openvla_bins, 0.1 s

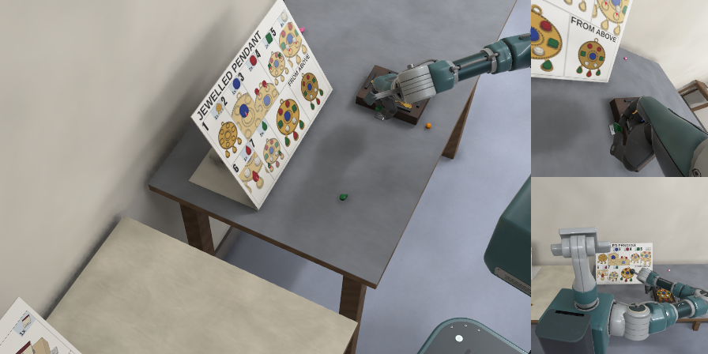R 289 -165 1845, 3 58 81, -33 -76 56, 2, tips 18 34 106, 19 58 108, 6 44 63, -10 41 57, -22 41 52. Base. Camera 1471, -3 -58 -81

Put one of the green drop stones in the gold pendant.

141 123 132 128 136 139 0 128 128 128 128 128 128 128 128 128 128 129 127 128 129 127 128 128 128
